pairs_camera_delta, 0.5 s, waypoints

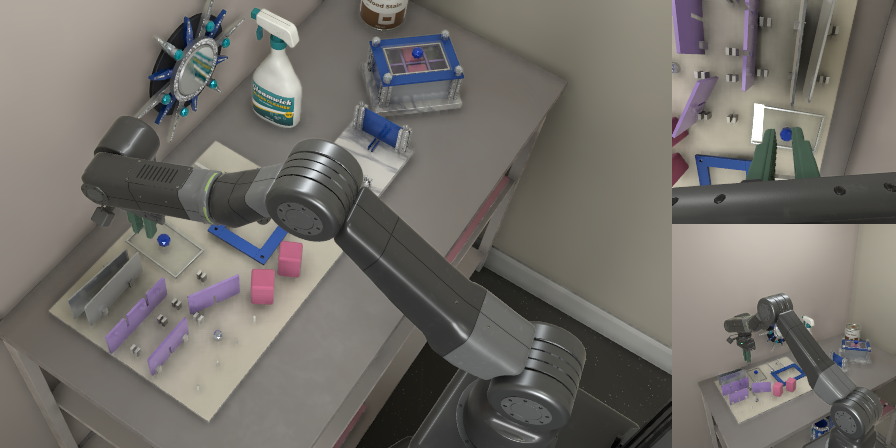R -330 6 1531, -7 55 83, -92 -35 16, 15. Base. Camera 1445, 8 -55 -83

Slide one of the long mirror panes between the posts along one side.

position x=-83 y=+60 z=-19 rotation rx=-1.0 ry=+8.0 rz=+12.4
